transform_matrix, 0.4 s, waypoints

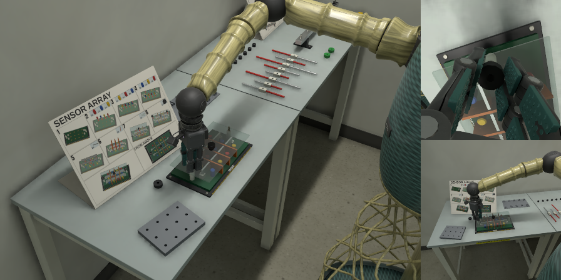R 752 13 88, 0 1 -100, 54 -84 -1, 25. Camera 549 1049 1058, 11 -76 -64, -99 -15 1
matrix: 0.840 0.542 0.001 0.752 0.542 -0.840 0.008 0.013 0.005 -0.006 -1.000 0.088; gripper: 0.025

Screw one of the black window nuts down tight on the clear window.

matrix: 0.854 0.520 0.002 0.752 0.520 -0.854 0.009 0.013 0.006 -0.007 -1.000 0.081; gripper: 0.000
